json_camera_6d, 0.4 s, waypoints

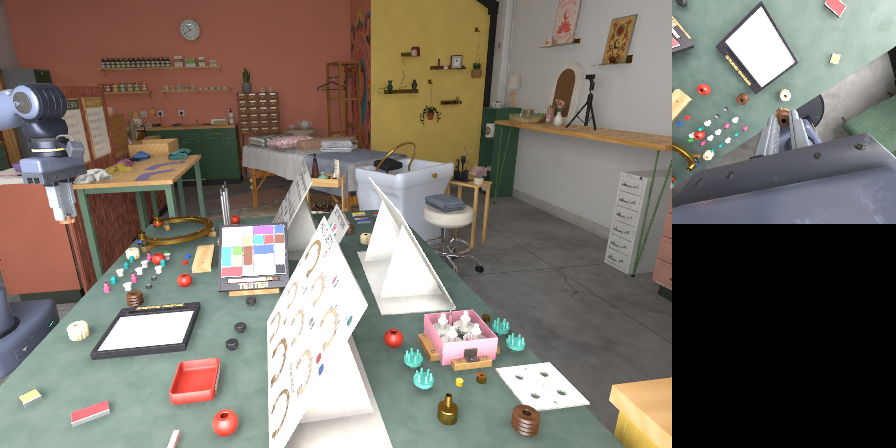R -567 -23 872, 2 95 31, -19 31 -93, 17. Base. Camera 547, -3 -95 -31
{"arm": {"position": [-0.567, -0.023, 0.872], "rotation": [0.982, 0.039, -0.185, -0.188, 0.306, -0.933], "gripper": 0.017}, "base": [0.000, 0.000, 0.000]}

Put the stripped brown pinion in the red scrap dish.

{"arm": {"position": [-0.567, -0.023, 0.872], "rotation": [0.982, 0.038, -0.185, -0.188, 0.305, -0.933], "gripper": 0.000}, "base": [0.013, -0.051, 0.011]}
